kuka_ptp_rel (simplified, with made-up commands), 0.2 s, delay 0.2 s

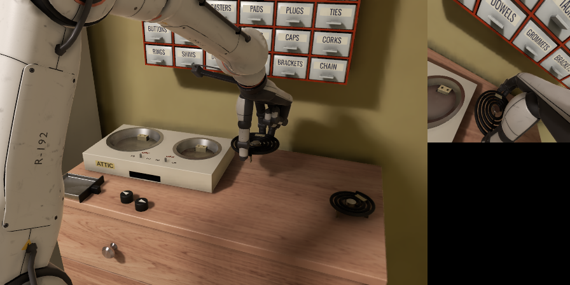R joints -9 16 100 -3 29 -13, 710 135 101, 3 0 -100, 98 22 3, 122, tips 21 -4 177, 34 140 178, 9 139 178, -14 60 80, -31 59 72. Torso joints 537. Base. Camera 7 -363 505, 66 61 -43, 68 -74 0

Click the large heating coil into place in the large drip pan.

PTP_REL {A1 -5.15, A2 -1.31, A3 1.34, A4 -7.04, A5 0.66, A6 9.71}
GRIP(107.7)
